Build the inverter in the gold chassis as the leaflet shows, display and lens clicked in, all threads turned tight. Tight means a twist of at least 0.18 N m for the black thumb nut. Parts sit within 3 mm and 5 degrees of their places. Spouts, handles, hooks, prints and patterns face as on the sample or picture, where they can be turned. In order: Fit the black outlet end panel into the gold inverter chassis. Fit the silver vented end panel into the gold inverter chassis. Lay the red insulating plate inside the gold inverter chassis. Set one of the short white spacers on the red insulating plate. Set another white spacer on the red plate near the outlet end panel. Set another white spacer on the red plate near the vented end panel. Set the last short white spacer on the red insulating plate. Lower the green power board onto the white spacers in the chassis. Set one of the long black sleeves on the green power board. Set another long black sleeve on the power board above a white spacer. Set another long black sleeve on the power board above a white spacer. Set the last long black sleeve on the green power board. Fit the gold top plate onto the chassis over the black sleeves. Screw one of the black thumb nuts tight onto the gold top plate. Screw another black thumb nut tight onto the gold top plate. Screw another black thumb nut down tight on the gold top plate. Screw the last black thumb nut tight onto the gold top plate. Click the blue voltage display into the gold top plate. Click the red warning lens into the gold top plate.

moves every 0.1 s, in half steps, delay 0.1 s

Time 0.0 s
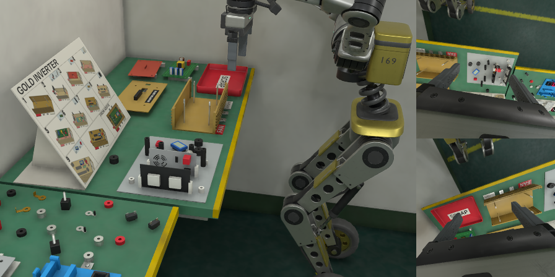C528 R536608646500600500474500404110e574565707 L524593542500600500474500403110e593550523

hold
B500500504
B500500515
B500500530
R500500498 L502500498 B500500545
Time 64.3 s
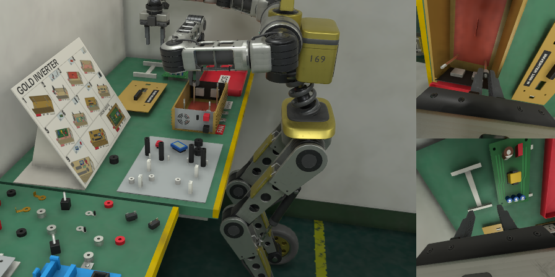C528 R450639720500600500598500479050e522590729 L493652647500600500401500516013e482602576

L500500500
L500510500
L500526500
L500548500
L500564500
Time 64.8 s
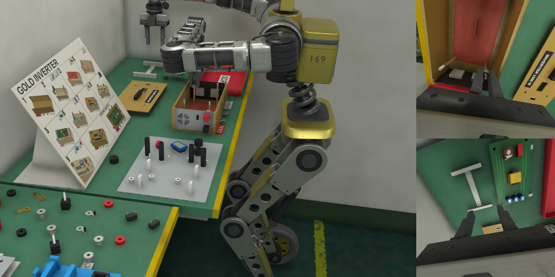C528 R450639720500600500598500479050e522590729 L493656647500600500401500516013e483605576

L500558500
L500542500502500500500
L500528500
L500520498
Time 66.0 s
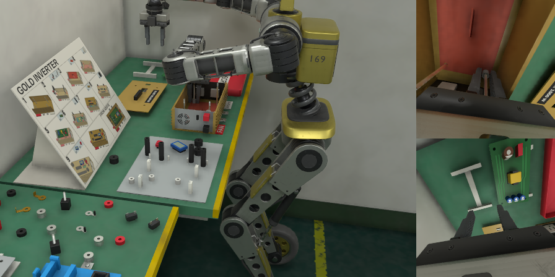C528 R450639720500600500598500479050e522590729 L493669647500600500401500516019e484611576

L500474500
L500450500
L500426500
L500412500
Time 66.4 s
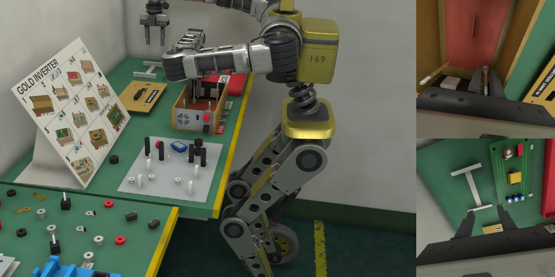C528 R450639720500600500598500479050e522590729 L493659647500600501401500516019e483606576

L500408500e493446505
L499422494500502500516e494454501
L496448484500506500500
L489474461500512500500
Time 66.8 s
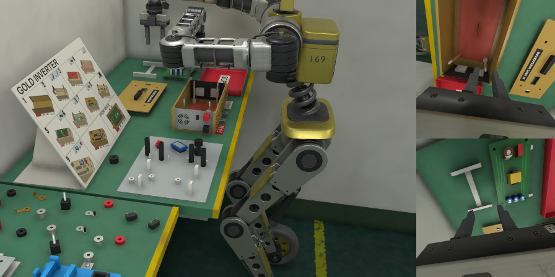C528 R450639720500600500598500479050e522590729 L493643646500600501402500518035e482597575

L480494432498522500500
L473506405498530500500
L469510389500534498500
L468508383500536498500
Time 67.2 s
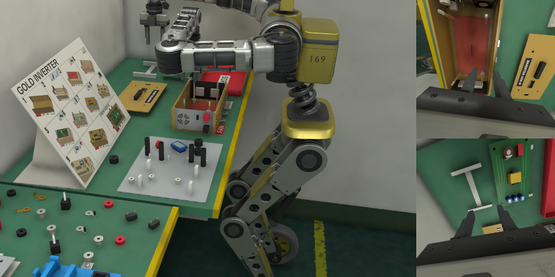C528 R450639720500600500598500479050e522590729 L488643627500600501407500537035e480598555

L468508381500538500500
L468510383500538500500
L468512383498538500500e539496389
L468512381498538500500
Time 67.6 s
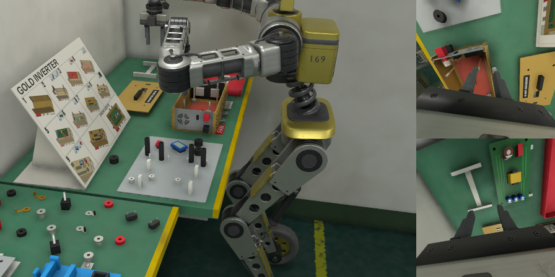C528 R450639720500600500598500479050e522590729 L481645601500600501422500562035e487599529

L466512381500538500500
L466512381500538500500
L468512383498538500500
L468514383498538500500
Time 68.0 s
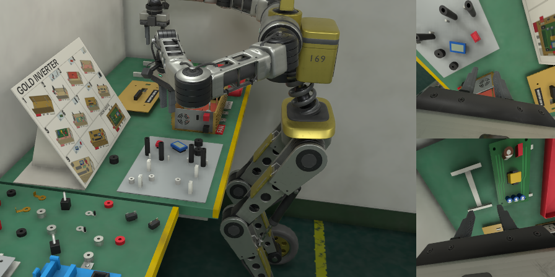C528 R450639720500600500598500479050e522590729 L473648572500600501445500584035e501599508

L466514381500538500500
L466512381500538500500
L468512383498540502500
L468514383498540502500
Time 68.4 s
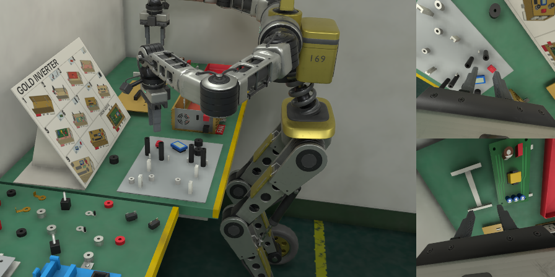C528 R450639720500600500598500479050e522590729 L467650549500600501467500595035e516598496

L466514383500538500500
L468514385500538500500
L471512391500536502500
L475520408498530502500
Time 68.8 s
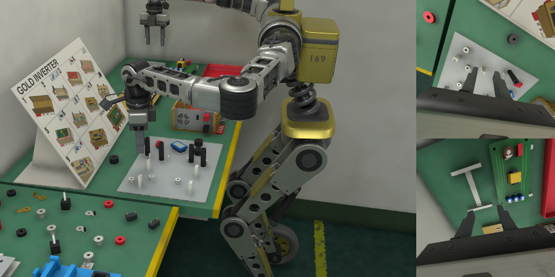C528 R450639720500600500598500479050e522590729 L460653524500600501494499600035e524596491

L482538436498522500500
L490546463498514500500e498500500
L494542485
L498530498
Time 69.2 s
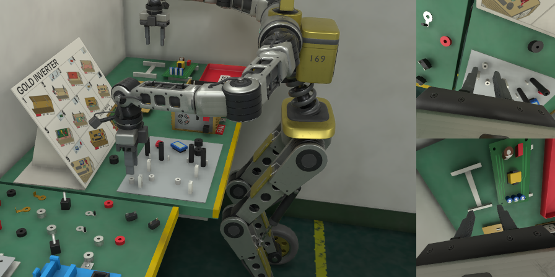C528 R450639720500600500598500479050e522590729 L457662514500600500506500600035e525597491

L500516502
L500504500
hold
L500502500
hold
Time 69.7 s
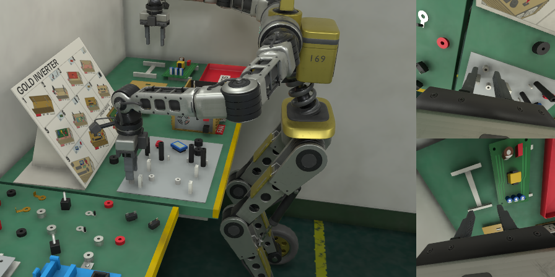C528 R450639720500600500598500479050e522590729 L457664514500600500506500600035e524597491

hold
hold
L498510500
L498520500
L498526500
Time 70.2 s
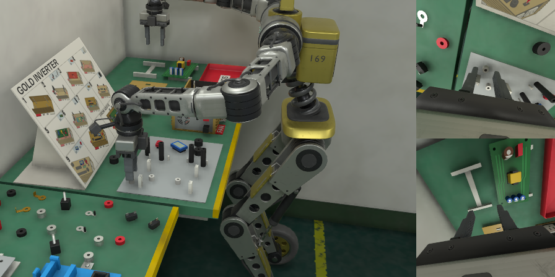C528 R450639720500600500598500479050e522590729 L457666514500600500506500600035e524598492

L500524500
L500514500
hold
hold
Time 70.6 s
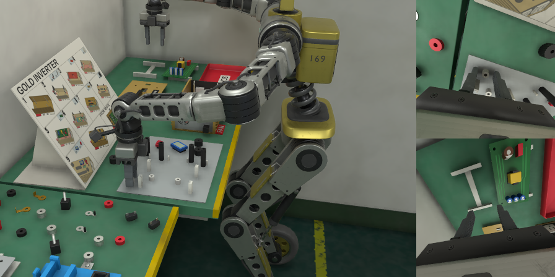C528 R450639720500600500598500479050e522590729 L457670514500600500506500600035e523599492

L500500500500500500465
hold
hold
hold
hold
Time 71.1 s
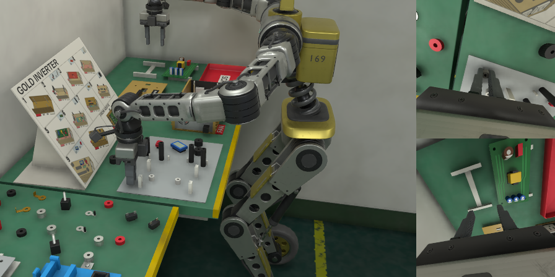C528 R450639720500600500598500479050e522590729 L457670514500600500506500600013e523599492

hold
L500484500
L500464500
L502442504500502500500
L505432511500504500500
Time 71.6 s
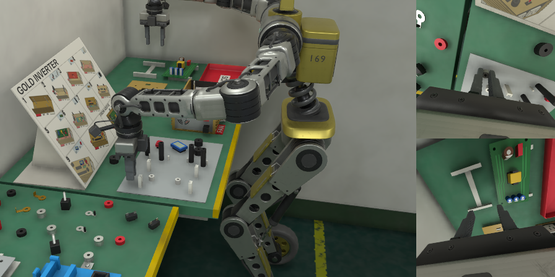C528 R450639720500600500598500479050e522590729 L457660515500600500507500600013e524597491

L514444531500512500500
L524464554500520500500
L536478582500530498500
L544484602500538498500
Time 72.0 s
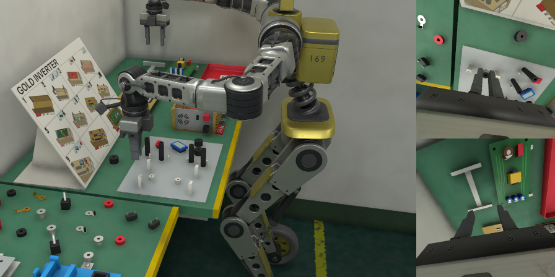C528 R450639720500600500598500479050e522590729 L462653526500600500521500598013e525596491

L549486611502540500500
L551488613502542500500e468498516
L551488613502542498500
L549486613500542500500
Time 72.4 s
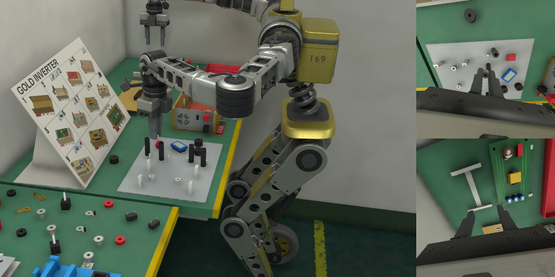C528 R450639720500600500598500479050e522590729 L473650550500600500550500587013e518596494

L549488613500542500500
L549488613502542500500
L549486613502540498500
L549486613500540498500
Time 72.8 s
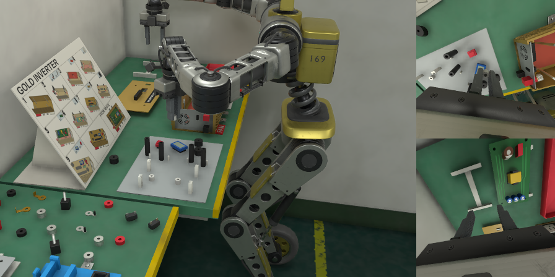C528 R450639720500600500598500479050e522590729 L484647575500600500574500567013e503598506

L551486611500542500500e422498592
L551486611502542500500
L549486613502542500500
L549488613500542500500
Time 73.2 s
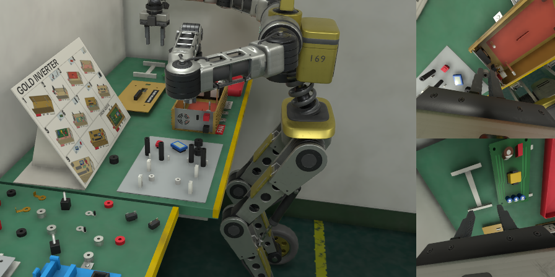C528 R450639720500600500598500479050e522590729 L495644600500600500592500540013e487598528

L551488613500542500500
L551486613502542500500
L549486613502542500500
L549486611502540500500
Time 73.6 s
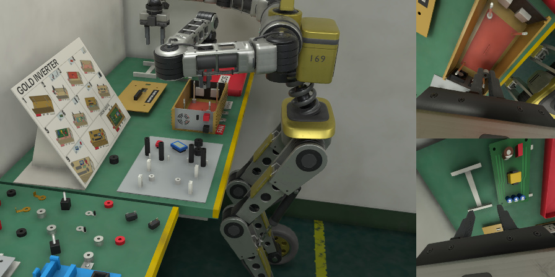C528 R450639720500600500598500479050e522590729 L506641624500600500600500509013e480597558

L546488601502536500500
L538492586502532500500
L525504558500522500500
L514518531500512500500
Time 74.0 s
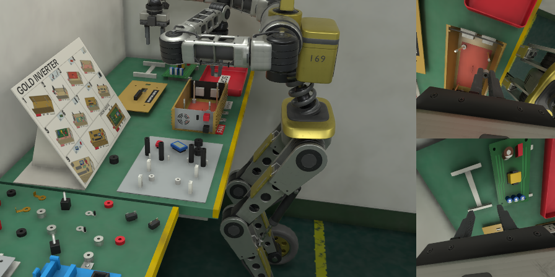C528 R450639720500600500598500479050e522590729 L514640642500600499599500486013e482595579

L505530511
L500534502
L500522500
L500510500
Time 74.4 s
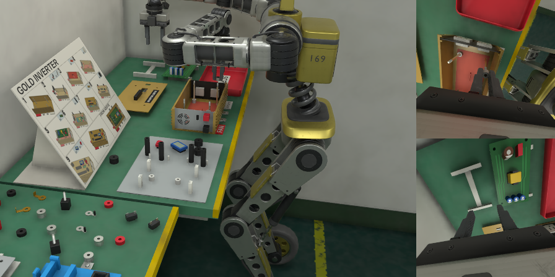C528 R450639720500600500598500479050e522590729 L514646644500600500599500484013e483598580

hold
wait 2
L500502500
L500506500
L500514500
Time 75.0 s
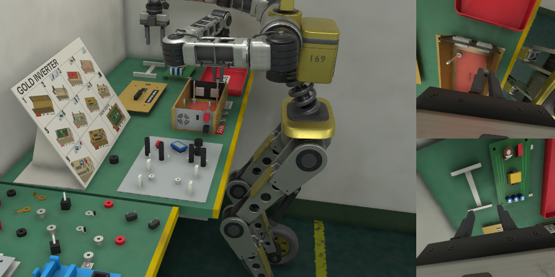C528 R450639720500600500598500479050e522590729 L514647644500600500599500484013e483599580

L498520500
L500522500
L500520500
L500514500
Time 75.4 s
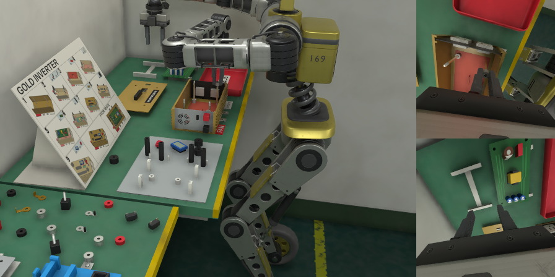C528 R450639720500600500598500479050e522590729 L514651644500600500599500484013e483601579

hold
hold
hold
L500510500
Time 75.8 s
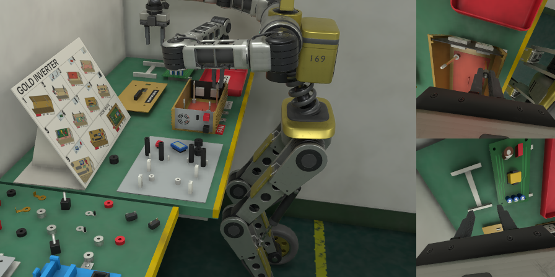C528 R450639720500600500598500479050e522590729 L514652644500600500599500484013e483601579

L500526500
L500548500
L500564500
L500558500
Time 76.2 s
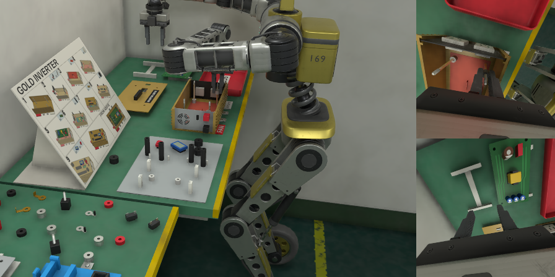C528 R450639720500600500598500479050e522590729 L514663644500600500599500484013e484606579

L500544500
L500530500
L500518500
L500508500
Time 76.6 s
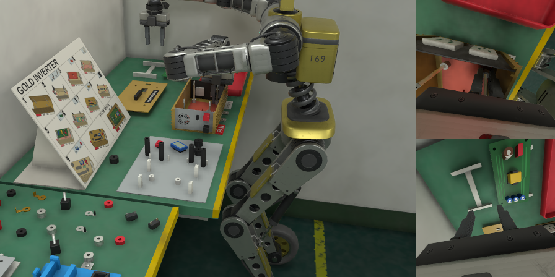C528 R450639720500600500598500479050e522590729 L514669644500600500599500484013e485610579

hold
hold
L500502500500500500510
L500502500502500500505
hold
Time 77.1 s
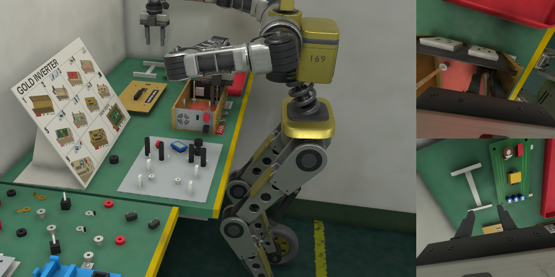C528 R450639720500600500598500479050e522590729 L514669644500600500599500484018e485610578

hold
L500490500
L500474500
L500450500
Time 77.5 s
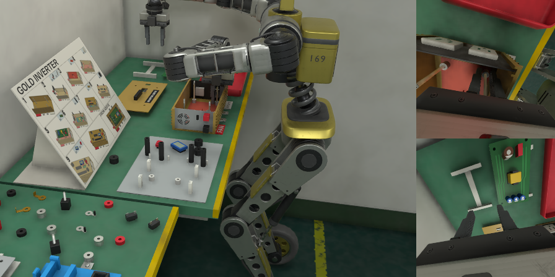C528 R450639720500600500598500479050e522590729 L514667644500600501599500484018e484609578

L500424500
L500408500
L500406500
L497424492498498500517
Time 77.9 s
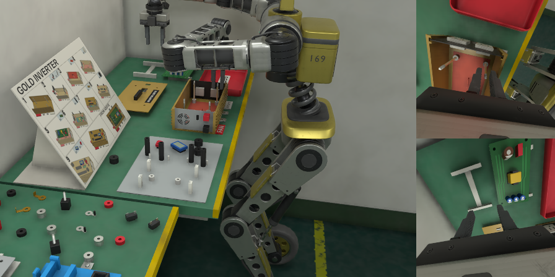C528 R450639720500600500598500479050e522590729 L514646644500600501599500484024e483600579

L493452479498494500500
L488478453500484500500e489486455
L481496422500472500500e485494419
L474506398500464500500
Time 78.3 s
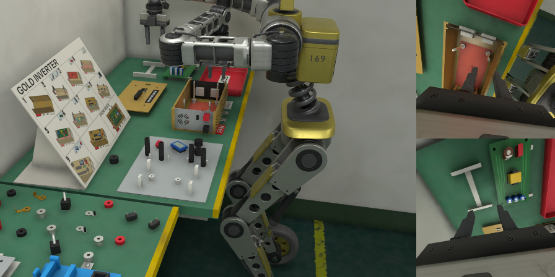C528 R450639720500600500598500479050e522590729 L511642631500600501600500500035e481596569

L471508387500460498500
L470508379500458498500
L470508377498456500500
L470510377498456500500
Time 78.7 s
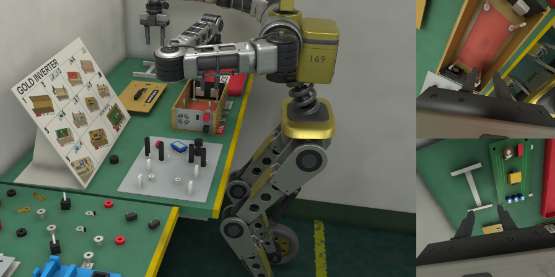C528 R450639720500600500598500479050e522590729 L505644605500600501595500531035e483598540

L470512379498456500500
L470512377500456500500
L470514377500458498500
L472514376498458498500
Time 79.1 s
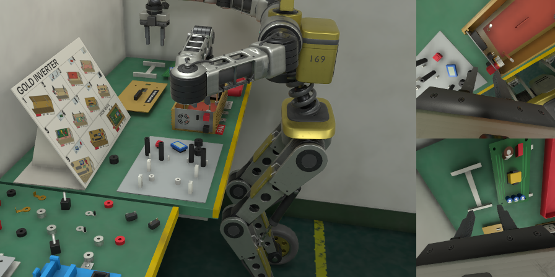C528 R450639720500600500598500479050e522590729 L499646581500600501582499557035e500598509

L474516378498456500500
L476516376498456500500
L477516376498458500500
L479514376498458500500
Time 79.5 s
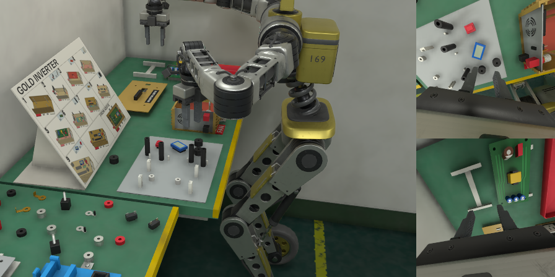C528 R450639720500600500598500479050e522590729 L494649555500600501560499580035e527595490

L481514375500456500500
L482516377500456500500
L482520379498458500500
L484528395498464500500
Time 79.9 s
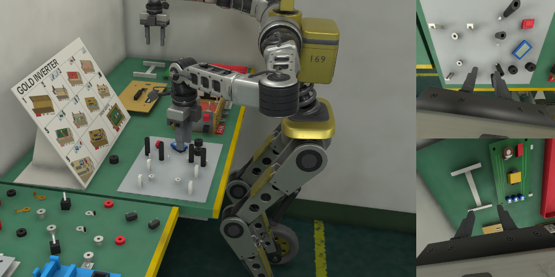C528 R450639720500600500598500479050e522590729 L490653528500600501530499595035e547590485

L489538419498472500500
L492544449498482500500
L495542476
L499532492500498500500
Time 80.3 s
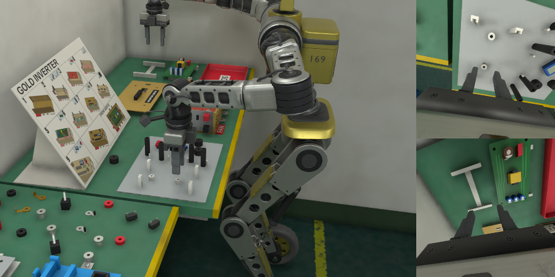C528 R450639720500600500598500479050e522590729 L488662515500600500516500599035e551589485

L500516498
hold
hold
L500500502
hold
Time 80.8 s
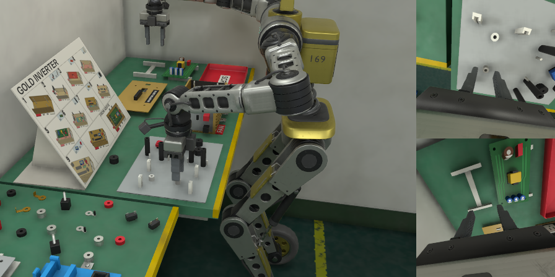C528 R450639720500600500598500479050e522590729 L488664515500600500516500599035e550589485

hold
hold
L500512500
L500522500
L500526500
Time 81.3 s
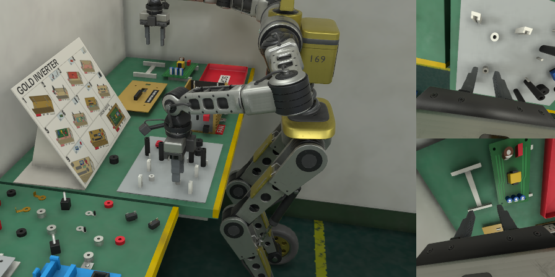C528 R450639720500600500598500479050e522590729 L488666515500600500516500599035e549589485

L500524500
L500516500
hold
L500500500
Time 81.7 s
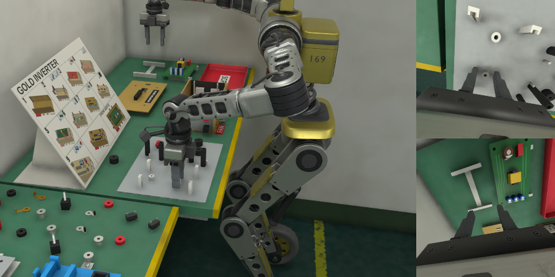C528 R450639720500600500598500479050e522590729 L488670515500600500516500599035e548590485

L500500500500500502465
hold
hold
hold
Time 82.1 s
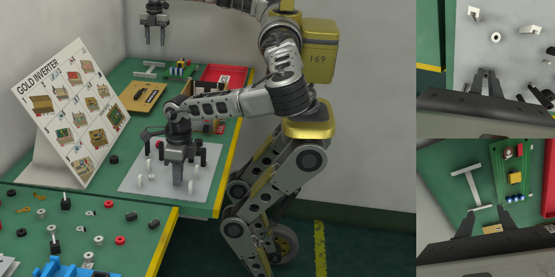C528 R450639720500600500598500479050e522590729 L488670515499600500516500599013e549590485

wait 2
L500482500
L500462500
L501442506500498500500
L500432516500492498500e508502497
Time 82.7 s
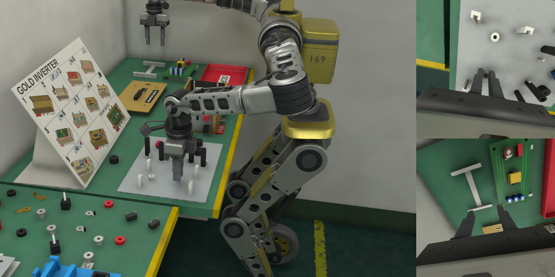C528 R450639720500600500598500479050e522590729 L488662516499600500516500599013e551589485

L498444538500480498500e488508501
L498464567500468500500e468512502
L499476597500454500500
L499478615500442500500
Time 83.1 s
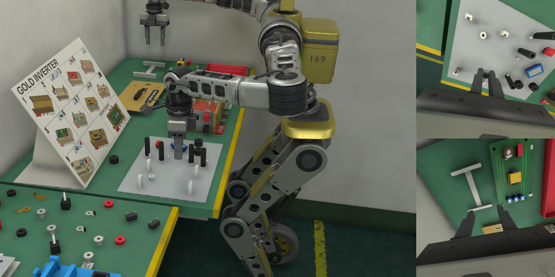C528 R450639720500600500598500479050e522590729 L488652533499600500487500599013e545591485

L498478623502438498500
L498478625502436498500e387520535
L499478627500436500500e381516548
L499478627500436500500e377512567
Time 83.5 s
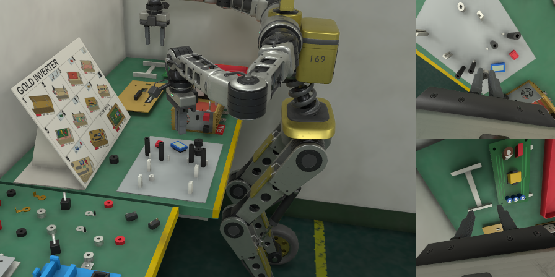C528 R450639720500600500598500479050e522590729 L487648557500600500448500586013e521596493

L498480625502436500500e382510580
L498478625502436500500
L498478625502436500500
L498478625500436500500
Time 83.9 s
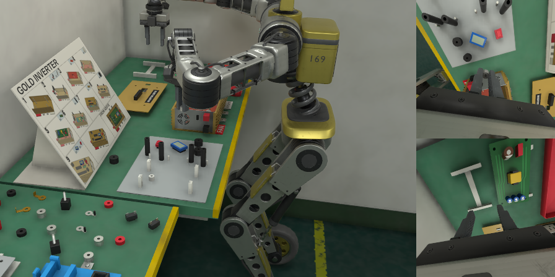C528 R450639720500600500598500479050e522590729 L487643587500600500412500547013e496597513

L499480613500442500500
L501486595502452500500
L499500564502468500500
L500516536502482500500
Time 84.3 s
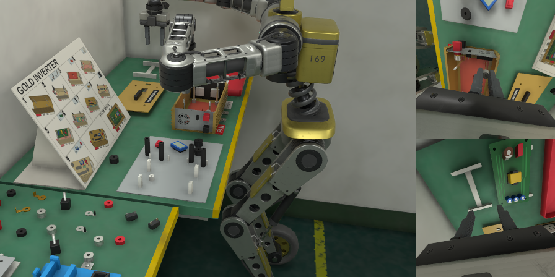C528 R450639720500600500598500479050e522590729 L487641604500600500402500520013e485597533

L500528514502492500500
L500534504
L500524500
L500510500
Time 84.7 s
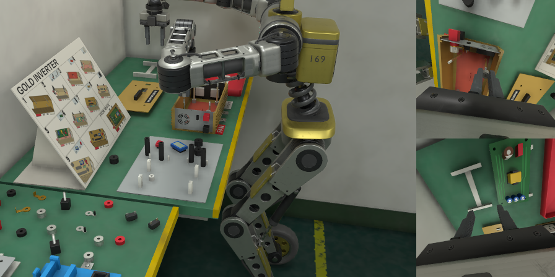C528 R450639720500600500598500479050e522590729 L487647606500600501401500516013e485600534

hold
hold
L500500498
Le500492500
hold
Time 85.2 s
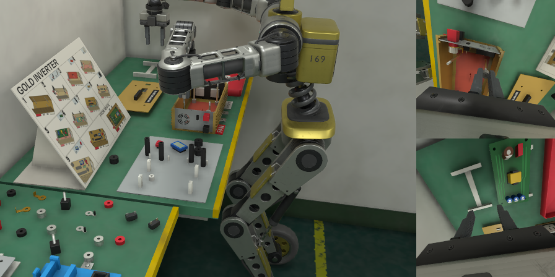C528 R450639720500600500598500479050e522590729 L487647606500600501401500516013e485600534

hold
L500504500
L500508500498500500500
L500514500
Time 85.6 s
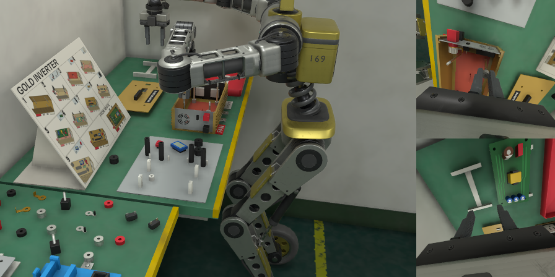C528 R450639720500600500598500479050e522590729 L487648606500600500401500516013e485600534

L500518502
L500522500
L500520500
L500512500
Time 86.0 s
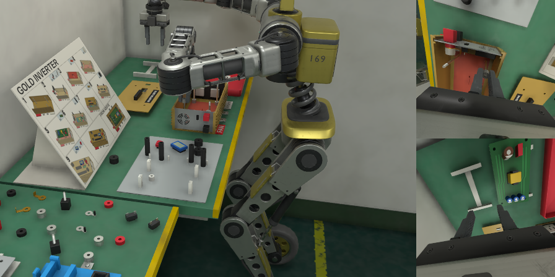C528 R450639720500600500598500479050e522590729 L487652606500600500401500516013e485602534

L500504500
hold
hold
L500512500
L500528500
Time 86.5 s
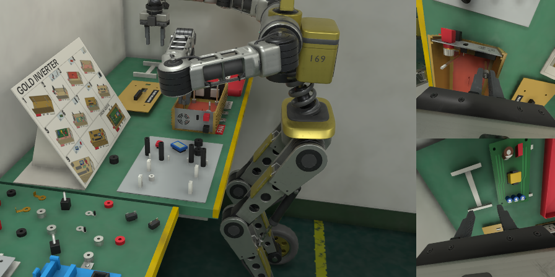C528 R450639720500600500598500479050e522590729 L487654606500600499401500516013e485602534

L500548500
L500562500
L500558500
L500544500
